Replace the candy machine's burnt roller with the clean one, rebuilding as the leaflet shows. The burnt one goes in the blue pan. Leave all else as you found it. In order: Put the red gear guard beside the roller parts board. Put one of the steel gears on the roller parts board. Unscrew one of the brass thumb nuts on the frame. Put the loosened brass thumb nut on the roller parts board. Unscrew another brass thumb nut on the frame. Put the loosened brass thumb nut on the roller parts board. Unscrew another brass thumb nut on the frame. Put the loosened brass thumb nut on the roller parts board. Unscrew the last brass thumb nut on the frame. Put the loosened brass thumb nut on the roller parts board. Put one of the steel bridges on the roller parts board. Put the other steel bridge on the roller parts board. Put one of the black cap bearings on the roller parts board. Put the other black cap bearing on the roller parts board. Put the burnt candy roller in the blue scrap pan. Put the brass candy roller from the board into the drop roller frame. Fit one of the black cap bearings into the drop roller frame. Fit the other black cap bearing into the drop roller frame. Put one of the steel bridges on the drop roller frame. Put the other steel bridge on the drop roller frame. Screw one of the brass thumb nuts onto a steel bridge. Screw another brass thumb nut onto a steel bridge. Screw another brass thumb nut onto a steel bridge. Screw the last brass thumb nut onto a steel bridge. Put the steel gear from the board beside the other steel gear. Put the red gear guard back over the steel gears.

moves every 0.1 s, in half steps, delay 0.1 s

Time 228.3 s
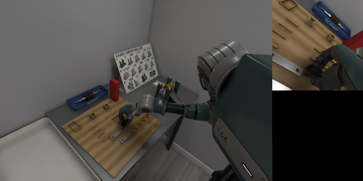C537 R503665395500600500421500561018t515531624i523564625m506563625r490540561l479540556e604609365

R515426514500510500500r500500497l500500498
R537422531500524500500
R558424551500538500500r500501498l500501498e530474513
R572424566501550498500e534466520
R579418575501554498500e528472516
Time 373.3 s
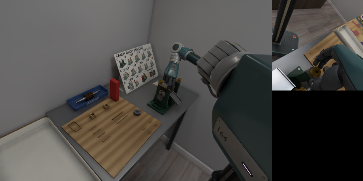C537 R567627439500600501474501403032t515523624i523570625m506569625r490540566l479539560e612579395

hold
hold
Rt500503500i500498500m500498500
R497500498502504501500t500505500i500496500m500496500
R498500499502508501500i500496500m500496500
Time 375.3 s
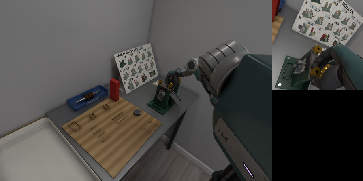C537 R568627439500600500457499590017t515531624i524562625m506564625r491540559l479540553e611609347

R499498497500578500500r499501499l500501499
R499498497
R499498497499506497500
Rr500502499l500501499
hold
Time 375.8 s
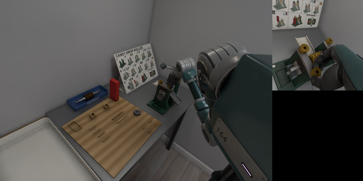C537 R568627439500600502511498599017t513531624i524562625m506564625r490541557l479541552e596617346

hold
R501498498500498500500t502507498i499497499m500496498
R501498498500496500500t501500500i500500501m500499500r500499500l500500501
R499498497500496500500t500499500i500501500m500501500
R499498497500490500500t500499500i500502500m500502500
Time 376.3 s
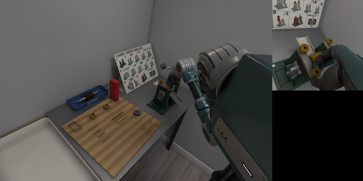C537 R568627439500600501509499600019t514529624i524563626m506564625r490542556l478542551e597617346

R499500497498456499500t500498500i500502500m500502500
R501500498498416499500t500498500i500503500m500503500
R504500498500390500500t501496500i500505500m500504500r500500503l500500501
R504498498501382503500r500499504l501498504e591430531
R499498497501380503500i500503500m501502500r500497505l500498503
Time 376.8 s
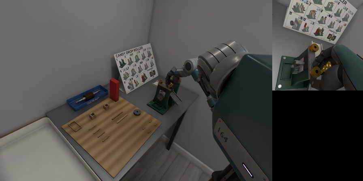C537 R568627439501600500453500588028t514526624i524568626m506569625r490542558l478542552e610609347

R497498498501380503500r500499506l501497504e549438571
R496498500501380503500
R496498500501386503500r500501503l501499503
R498498499500424500500r500500502
R498498496500468500500
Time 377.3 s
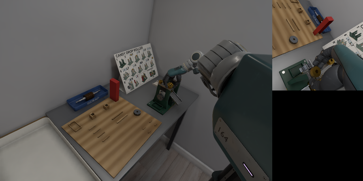C537 R568627439500600501400500508031t514524624i524570626m507570625r490540565l479538558e622594364

R499498495l500501501
hold
hold
R498500499500502500500t501504500i500494500m500495500
R497500498500504500500
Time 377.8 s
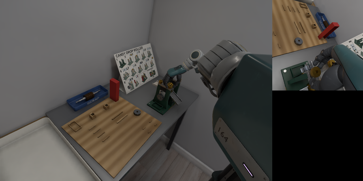C537 R568627439501600501400501502030t514524624i524569626m507570625r490540566l479539559e622592367

R498500496500506500500i500494500m500495500
R498498496500514500500t500503501i500494500m500495500
R499498497500548500500i500494500m500495500e494524464
R499500497500586500500t500501500i499499499m500500499
R500500496500606500500t501505498i499496498m500498498e482546424
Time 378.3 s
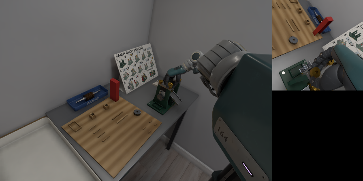C537 R568627439500600500403500525020t515528625i525562626m507563626r490540566l479539559e622594364

R499500497500610500500t502511497i498494498m499495498r500500497l500500498
R498500499500610500500t502514496i498491498m499492498e453556446
R498500499501610498500i498492498m499491497r500500497l501500497
R500500500501610498500r500500497e417566476
R500500500501612498500t505512497i499494498r500500497l501501498
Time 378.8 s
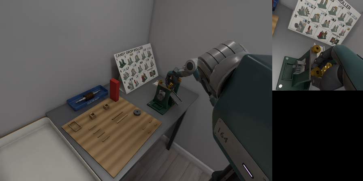C537 R567627438500600500463500593017t512531624i524560625m506565626r490540563l479539556e613607348

R503498499501612498500r500500497l500500498
R503498499501606498500t508512497m500490496r500500497l500500498
R504498498501570498500
R507498497499530497500i498498499r500501498l500501498
hold
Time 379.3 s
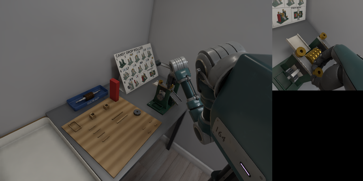C537 R566627439500600502539499592014t515533624i524556624m506566626r491540558l479540553e589620349

hold
R511496497t502507498i499500500m500491497
Rt501502499i500499500m500497499
R511496497t500499500i500501500m499500500
R511492497t500499500m500501500
R509476496t500498500i499502500m500501500
R507460497t500497500i499502499m500501499
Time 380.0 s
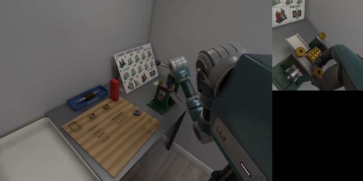C537 R566626439500600501539499592017t515532624i525558625m506569627r491541558l479540552e589619350

R489458491500490500500t500494500i499505499m500505499r500500502l500499501
R469468486500480500500t500488500i500514500m500509499r500500504l500500503
R442484477500466500500t500484501i500519501m500513500r500499503l500499503
R421494469500454500500t500482501i500520501m500515500
R401504460500442500500t500486501i500515501m500512500r499500502l500500502e508498498
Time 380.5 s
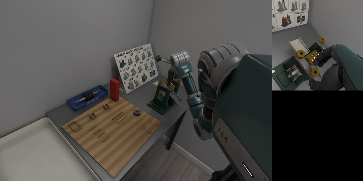C537 R562619436500600501529499596041t515519624i524573625m507578625r491540561l479540555e590619354

R394512456500434500500t500492500m500506500r499500502l500500502e512496495
R402538458500430500500i500503500r500500502
R414566465500430500500r500500502l500500502
R428592469500430500500r500500502
R435604473499430502500r500500502l500500502
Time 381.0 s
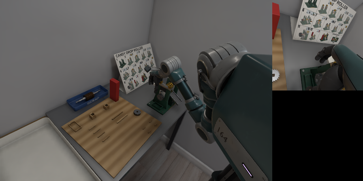C537 R538626427501600501474499597068t515506625i524588626m507589626r490540564l478539557e593618350

R439608473501430503500r500500502l501500501
R443608475501436503500
R456604481501450503500
R470596487499466502500
R485578494500482500500
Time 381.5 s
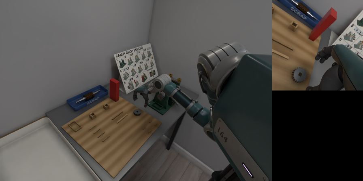C537 R523652422501600501427500568068t515505625i524588626m507589626r490540566l479540559e600615350

R495558497502492501500
R499532497
hold
hold
hold
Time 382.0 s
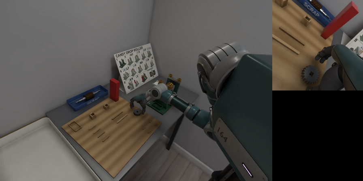C537 R521665421500600501421500562068t515505625i524588626m507589626r490540566l479540559e600615350

R499512497500498500500t500504500i500496500m500495500
R500522493
R500526493500498500500t500504500i500496500m500495500
R498520496t500504500i500496500m500495500
Rt500504500i500496500m500495500
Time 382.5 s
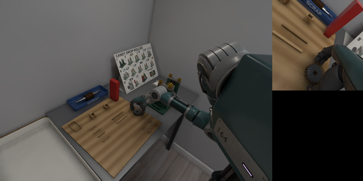C537 R521668420500600501420500561059t515509625i524584626m506583626r490540566l479540559e600615349

R499504497t500504500i500495500m500494500
Rt500504500i500495500m500494500
Rt500504500i500495500m500494500
Rt500504500i500494500m500494500
Rt500504500i500494500m500494500
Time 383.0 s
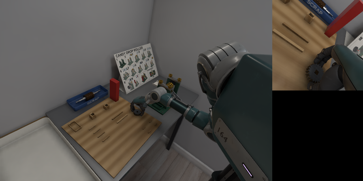C537 R521669420500600501420500561045t515516625i524576626m506574626r490540566l479540559e600615349

Rt500504500i500494500m500499500
Rt500499500i500494500
Rt500505499i500497499m500496498
Rt501517497i499492498m500490497r500501498l500500498
Rt501520496i499492498m499490497r500500497
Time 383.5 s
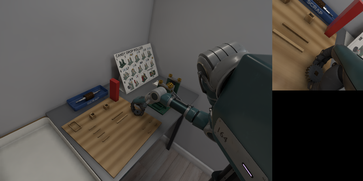C537 R521670420500600501420500561039t515517624i524570626m506571625r490540566l479540559e600615349

R498496499t502522495i499490497m499490497r500500497l501500497
R498478499t502523495m499489497r500500497
R500454500501500498500i498489497r500500497l501500498
R503430499506500494500t502525494i498488497m500488496r500500497l500500498
R505418499514498488500t502527493m500487495r500500497l500500498
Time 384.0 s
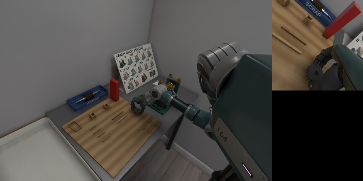C537 R521662420502600502420500561037t515519624i524570625m506570625r490540561l479540555e601614350

R512428500531496472500t502530492i498486497m500486495l500500498e519484527
R519446504546496458500t502531491i498485496m500485494r500501497l500501498e531472549
R525462505559496444500l500501498e533462571
R526470506567496438500e522462585
R528474507571494435500r499501499l500501499e499478569
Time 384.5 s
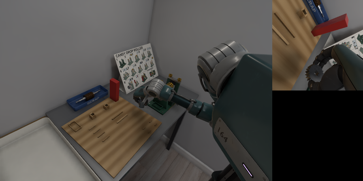C537 R526649422532588535420506559036t515519624i524570625m506570625r490541557l479541552e606610358

R531476511570494432500e482496543
R532476509569496431500e473506526
R531476511568498433500r500502499e474506524
R531480514560498442500e480502523
R532484517548500454500e490496520
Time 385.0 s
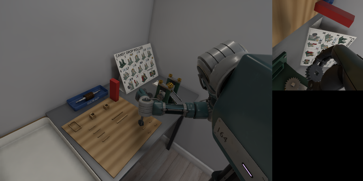C537 R536640427565519574424516563036t516519624i524570625m506570625r490543556l478542551e603607370

R534486520529500471500
R535490523514500485500
R523492516506500494500
R509496505
hold
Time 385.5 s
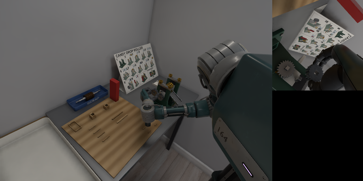C537 R543637432566499575426517565036t516519624i524570625m506570625r490543556l478542551e605605372

hold
R519510500496500495500
R537520504492500493500
R545520510492500493500
R538512518496500495500
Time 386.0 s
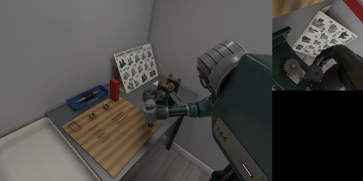C537 R547640432566500575427522565036t516519624i524570625m506570625r490543556l478542551e607603372

R526506518
R517502515
R507498509
hold
hold
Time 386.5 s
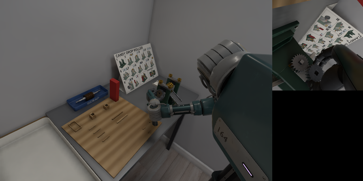C537 R552641436566499575427524564036t516519624i524570625m506570625r490543556l478542551e611600372

hold
R506500506501500503500
R514500515504500505500
R516498516504500505500
R512498512
R506498506t501531491m500485495
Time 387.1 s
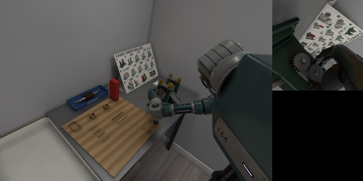C537 R555641439566500575427521565036t515519624i524570625m506570625r490543556l478542551e612599372

hold
hold
R500500500t500524494i498489497m500488496
Rt500508499i499496499m500496499
Rt500499500i500501500m500501500
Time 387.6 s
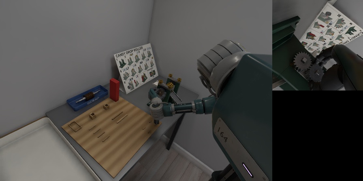C537 R555641440566500575427521565037t515518624i524570625m506571625r490543556l478542551e613598373

Ri500501500m500501500
Rt500499500i500502500m500502500
Rt500499500i500502500m500502500
Rt500496500i500506500m500506500r500499501l500499501
Rt501491500i500511500m500510500r500500503l500499504
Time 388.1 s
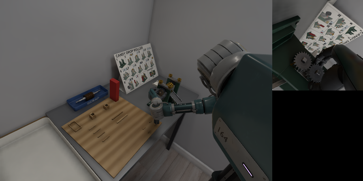C537 R556641440566500575427521565043t515516624i524573625m506574625r490543556l478542551e613598373

Rt500494500r500499504l500499503
Rr500497504l501499506
Rt500501500r500497504
Rt500501500r500498504l501499504
R498500496r500500502
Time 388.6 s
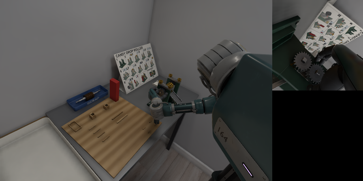C537 R556641440566500575427521565059t515510624i524583625m506583625r490539562l479540558e613598373

R492500490r500500502
R487498483e491506504
R483498478
R483498481r500501501
R489500487r500501501
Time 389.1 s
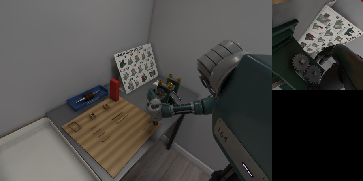C537 R553641437566500575427521565058t515510624i524583625m506583625r490539565l479539559e612600373

hold
hold
hold
R486492485t500495500i500506500m500506500
R470482473498500503500t500492500i500509500m500509500
R453474477492500509500i500507500
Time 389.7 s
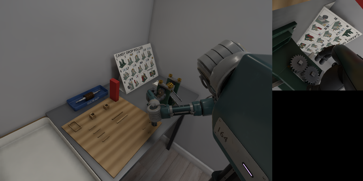C537 R551640435566500575426520565064t515508625i524587625m506586626r490540566l479539559e611600372

R444468492485500517500
R429458514475502527500
R416450527466502538500e457512530
R403442538459502545500
R398444539457502549500
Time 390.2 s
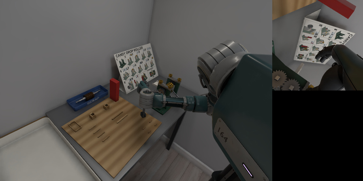C537 R532631438563535570423515562075t515502624i524592625m506592625r490540566l479539559e601605377

R390454537454502550500
R386468532454502550500
R382482530453502551500e398518530
R384492527453504549500
R390498525454504547500
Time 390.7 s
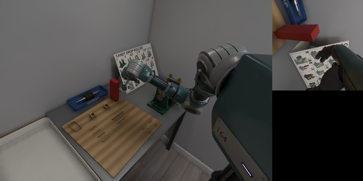C537 R505626445542577548420506560075t515502624i524592625m506592625r490540566l479539559e582610383

R396500522458504543500
R413502518464504537500
R434504514472504528500
R460514509482502519500
R479524504491502511500
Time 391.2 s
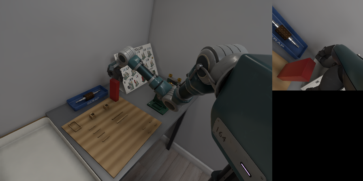C537 R482627450516597519421501562075t515502624i524592625m506592625r490540566l479539559e560610386

R494520499
hold
hold
hold
hold
R504500498
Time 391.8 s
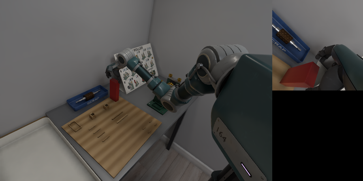C537 R480630450513598516422500562075t515502624i524592625m506592625r490540566l479539559e558611385

R505500499
hold
R504498498
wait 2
R501510498t500503500i500497500m500497500
R501522498t500505500i500495500m500495500
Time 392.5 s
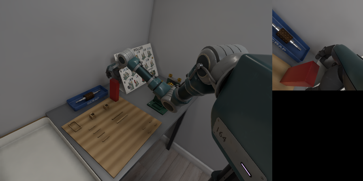C537 R480630450513598516422500562075t515502624i524592625m506592625r490540566l479539559e558611385

R502526497i500495500m500495500
R504520498t500504500i500495500m500495500
R503510499t500504500i500495500m500495500
Rt500504500i500495500m500495500
R501498498t500504500i500495500m500495500
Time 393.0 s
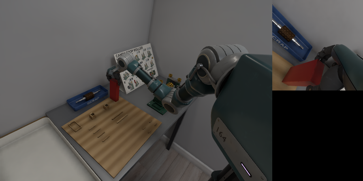C537 R481636450513598516422500562061t515508624i524584625m506585625r490540566l479539559e559612384

Rt500504500i500495500m500495500
Rt500505500i500498500m500497499
Rt501520498i499492499m500492498r500500498l500500498
Rt502533494i498485498m500486496r500500497
Rt503536491i498483497m500483495r500500497l501500497
Rt503537491i498480497m499481495r500500497
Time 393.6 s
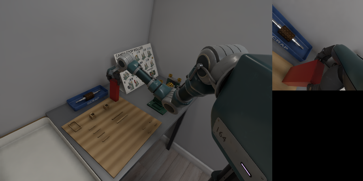C537 R481636450513598516422500562053t515512624i524580625m506581625r490540563l479539558e559612384

R501494498r500500497l501501497
R501478498r500500497
R505460496r500500497l500500498
R521454492r500501497l500500498
R542464483500502500500
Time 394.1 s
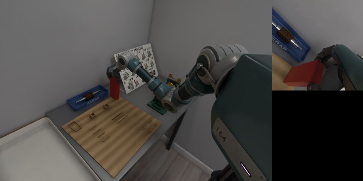C537 R481631450513598516422500562053t515512625i523580626m506580625r491540559l479540554e559612385

R573480471
R599492463500502500500t502537490r499501499l500501499
R617500456500504500500
R625502453
R629502451498504499500i499480496r500501499l500501499
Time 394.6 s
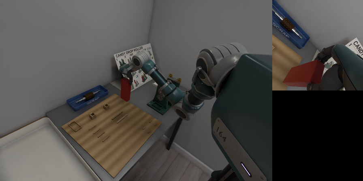C537 R502627442512598516423499564053t515512624i523580626m506580625r490541557l479541552e573615378

R629502451
R626502452500504500500
R625502453
R619502464498504499500
R607504480
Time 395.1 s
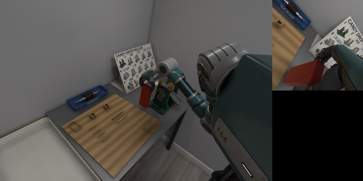C537 R534628430513598516425499566053t515512624i524580625m506580625r490542556l478542551e598614357

R581506504
R553506520
R525504517
R508500507
R499498497501500498500
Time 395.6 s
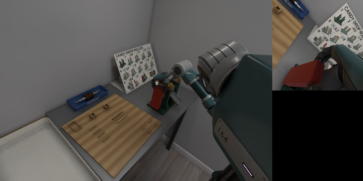C537 R550629432513598515425500567053t515512624i524580625m506580625r490542556l478542551e610609349

hold
hold
R508500510
R517500522499502502500
R523500528
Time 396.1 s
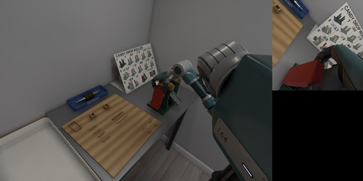C537 R552629434513598515426500567053t515512624i524580625m506580625r490542556l478542551e611608350

R521498527
R518500520498500499500
R512502514
R506502506
hold
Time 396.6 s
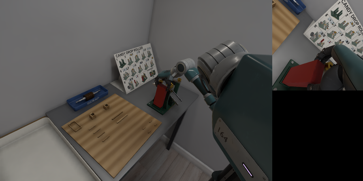C537 R556630439513598514426501567053t515512624i524580625m506580625r490542556l478542551e613607352

hold
hold
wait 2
R495500497
R493500496
R495498497
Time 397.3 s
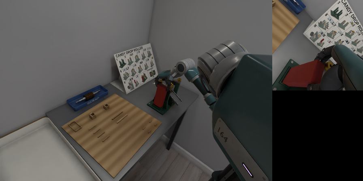C537 R556630439513598514426501567053t515512624i524580625m506580625r490542556l478542551e613607353

hold
hold
hold
R497506498
R497514498
R498512496
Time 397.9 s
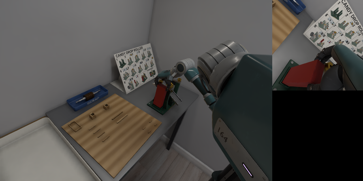C537 R555631439513598514426501567053t515512624i524580625m506580625r490542556l478542551e612607352

R499504497
hold
hold
R499506497
R499512497
